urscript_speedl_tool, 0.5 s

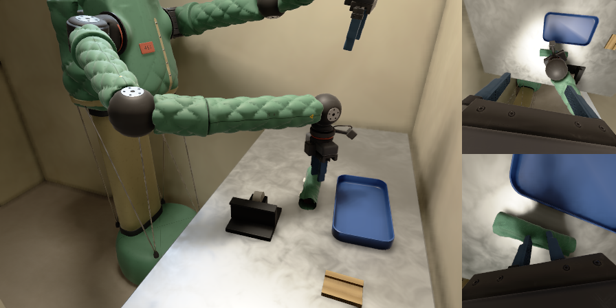R 246 509 808, 0 100 0, 24 0 -97, 30. L 310 126 842, -12 98 15, -46 8 -88, 110. Base. Camera 579, -2 47 88, 100 4 0

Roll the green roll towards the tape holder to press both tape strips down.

speedl(in_tool([0.002, 0.002, 0.043, 0.00, 0.00, 0.00]), a=5) # right
rq_move(186) # right
speedl(in_tool([0.001, 0.000, 0.000, 0.00, 0.00, 0.00]), a=5) # left
rq_move(0) # left
set_base([0.000, 0.000, 0.000])
